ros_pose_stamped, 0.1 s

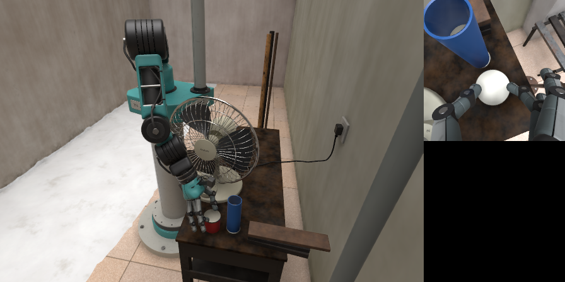R 343 479 64, -4 55 -84, 100 3 -2, 34, tips 0 -26 122, 19 66 121, 0 23 123, -19 66 121. Camera 774 761 618, -73 -46 -51, -53 85 -1
pose: {position: {x: 0.3431, y: 0.4792, z: 0.0635}, orientation: {x: -0.670, y: -0.685, z: -0.191, w: 0.213}}
gripper: {position: 0.0340}
thumb: {thumb_x: 0.0000, thumb_y: -0.0255, thumb_z: 0.1217}
index: {index_x: 0.0193, index_y: 0.0658, index_z: 0.1214}
middle: {middle_x: 0.0000, middle_y: 0.0233, middle_z: 0.1231}
ring: {ring_x: -0.0193, ring_y: 0.0658, ring_z: 0.1214}

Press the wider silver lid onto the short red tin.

pose: {position: {x: 0.3430, y: 0.4782, z: 0.0529}, orientation: {x: -0.671, y: -0.685, z: -0.189, w: 0.212}}
gripper: {position: 0.0191}
thumb: {thumb_x: 0.0000, thumb_y: 0.0024, thumb_z: 0.1098}
index: {index_x: 0.0193, index_y: 0.0655, index_z: 0.1215}
middle: {middle_x: 0.0000, middle_y: -0.0167, middle_z: 0.1012}
ring: {ring_x: -0.0193, ring_y: 0.0655, ring_z: 0.1215}
